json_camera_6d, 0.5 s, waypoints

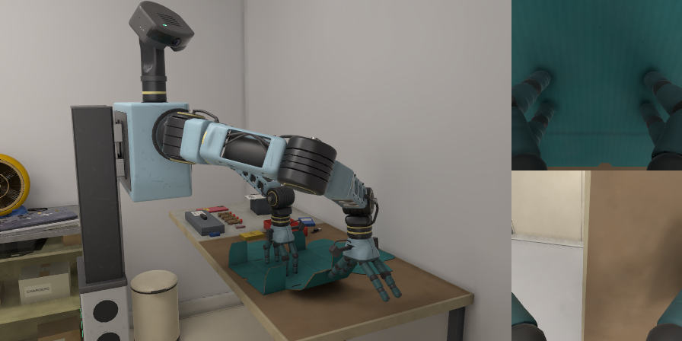R 262 293 1034, 7 99 7, -48 -3 88, 112, tips 19 -95 112, 19 98 109, -19 98 110, -19 -94 113. L 80 298 1339, 1 98 17, 49 15 -86, 89, tips 18 53 131, 19 -52 131, -19 -53 131, -19 55 131. Base. Camera 541, -1 -98 -17
{"right": {"position": [0.262, 0.293, 1.034], "rotation": [-0.877, 0.097, -0.470, -0.475, -0.032, 0.879], "gripper": 0.112, "thumb": [0.019, -0.095, 0.112], "index": [0.019, 0.098, 0.109], "middle": [-0.019, 0.098, 0.110], "ring": [-0.019, -0.094, 0.113]}, "left": {"position": [0.080, 0.298, 1.339], "rotation": [0.873, -0.098, 0.477, 0.487, 0.145, -0.861], "gripper": 0.089, "thumb": [0.018, 0.053, 0.131], "index": [0.019, -0.052, 0.131], "middle": [-0.019, -0.053, 0.131], "ring": [-0.019, 0.055, 0.131]}, "base": [0.000, 0.000, 0.000]}

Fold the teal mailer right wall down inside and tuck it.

{"right": {"position": [0.221, 0.223, 1.097], "rotation": [-0.877, 0.089, -0.472, -0.477, -0.042, 0.878], "gripper": 0.112, "thumb": [0.019, -0.094, 0.113], "index": [0.019, 0.098, 0.107], "middle": [-0.019, 0.095, 0.112], "ring": [-0.019, -0.095, 0.112]}, "left": {"position": [0.079, 0.305, 1.339], "rotation": [0.875, -0.091, 0.475, 0.484, 0.152, -0.862], "gripper": 0.087, "thumb": [0.018, 0.055, 0.132], "index": [0.019, -0.049, 0.132], "middle": [-0.019, -0.048, 0.133], "ring": [-0.019, 0.051, 0.131]}, "base": [0.000, 0.000, 0.000]}
